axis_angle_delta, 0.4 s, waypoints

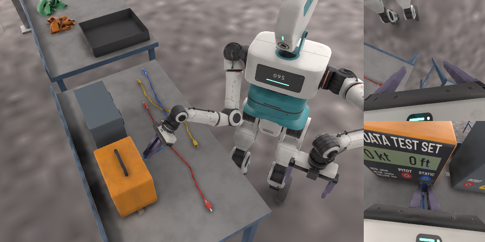R 598 -430 924, 58 -39 -72, -56 -83 0, 15. L 516 242 1041, 0 0 -100, 0 100 0, 128. Base. Camera 1212 156 2093, -56 -35 -75, -48 88 -5

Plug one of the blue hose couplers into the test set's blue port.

right position: 1.1 -0.7 0.0; rotation: -0.48 -0.87 0.09 0.2; gripper: 0.0
